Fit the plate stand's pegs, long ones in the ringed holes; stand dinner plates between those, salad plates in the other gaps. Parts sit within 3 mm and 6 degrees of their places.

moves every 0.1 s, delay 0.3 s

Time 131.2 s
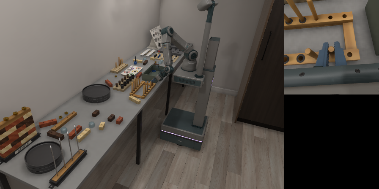C530 R531726717435571529540500592011e565613752

hold
R500500500500500500511
hold
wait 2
R502493500
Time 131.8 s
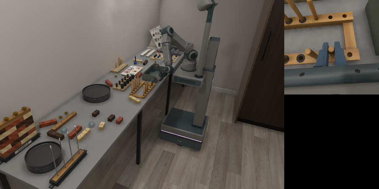C530 R531726717435571529540500592022e565613752

R507481498
R511467496
R514455495
R508453502
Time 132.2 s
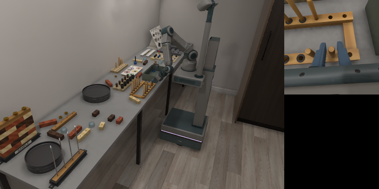C530 R532724717435571529540500591022e567610752

R494461516
R478474529
R467489537500500500500e506489530
R462498539e498496528
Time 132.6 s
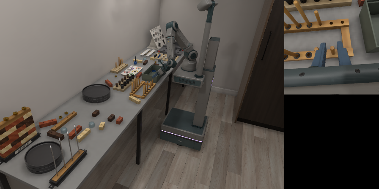C530 R536706716435571528540500592022e579597760

R460501540
R461501539
R462500539
R461501539
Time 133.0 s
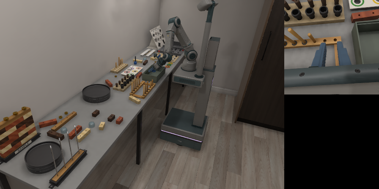C530 R522702732435571528540500592022e581594771

R461501540
R461501540
R462500540
R462500539e491508522
